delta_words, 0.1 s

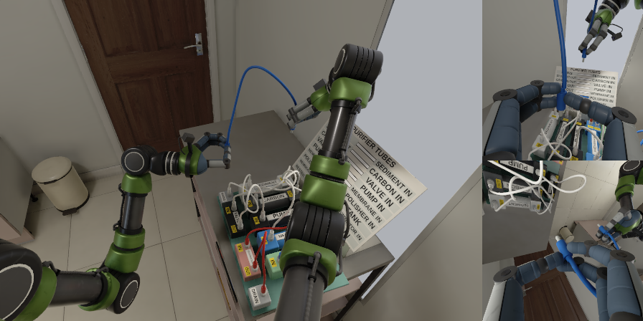R 143 447 608, -62 77 15, -66 -41 -63, 0, tips 0 -7 126, 12 14 132, -12 -2 126. L -27 491 566, 83 0 55, 55 4 -83, 4, tips 0 10 125, 12 -10 130, -12 -12 131. Base. Camera 1757, 1 70 72, 100 -1 0

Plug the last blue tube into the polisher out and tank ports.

R right 0t500520483i500475484m500492493 L right 0 close 4t500482486i500519488m500519488 B487443532
